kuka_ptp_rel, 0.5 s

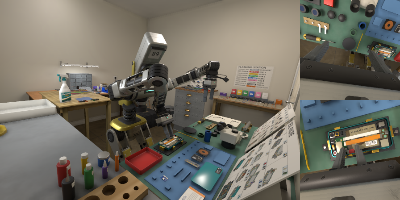R joints 115 -1 -121 134 -115 73 -38, 306 -18 39, 50 -2 -86, -4 -100 0, 26. L joints 124 49 -100 99 -66 102 -129, 419 228 257, 0 0 -100, 0 -100 0, 110. Torso joints 336. Base. Camera 707 -707 430, -63 75 -22, 76 65 6

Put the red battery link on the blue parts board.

R: PTP_REL {A1 -0.10, A2 0.46, A3 -0.11, A4 0.25, A5 -0.40, A6 -0.37, A7 0.05}
R: GRIP(17.6)
L: PTP_REL {A1 0.00, A2 -0.05, A3 0.00, A4 -0.05, A5 0.01, A6 0.01, A7 0.00}
